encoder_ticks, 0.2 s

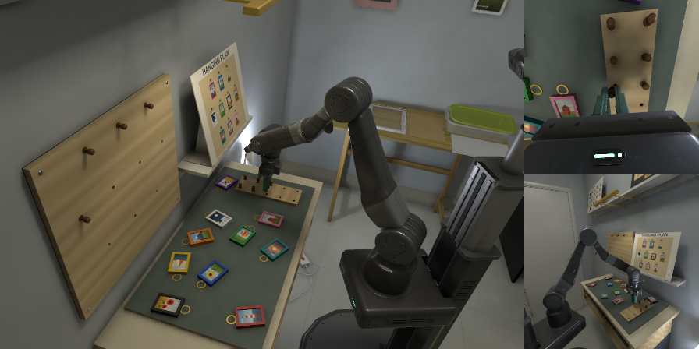R joints 41 41 84 1 54 -19, 414 -385 67, 3 -1 -100, -37 -93 -1, 11. Torso joints 419. Base. Camera 574 741 953, -10 -80 -59, -100 8 6
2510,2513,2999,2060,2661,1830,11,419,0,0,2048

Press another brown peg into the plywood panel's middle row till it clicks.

2486,2450,3039,2101,2612,1800,0,419,0,0,2048
